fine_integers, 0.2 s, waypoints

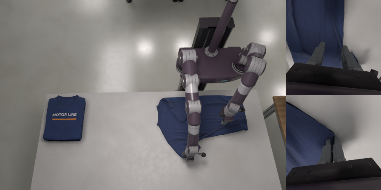R 596 -175 16, 3 0 -100, 100 -1 3, 9. L 387 55 212, 1 0 -100, 100 -6 1, 47. Base. Camera 921 -480 1732, -43 0 -90, 2 100 -1
59584,-17457,1607,22124,21988,353,892,38670,5504,21153,22878,21492,133,4662,0,0,0

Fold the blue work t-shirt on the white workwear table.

59570,-17433,1644,22122,21988,357,873,38651,5501,21161,22869,21483,141,4662,-5,3,-3
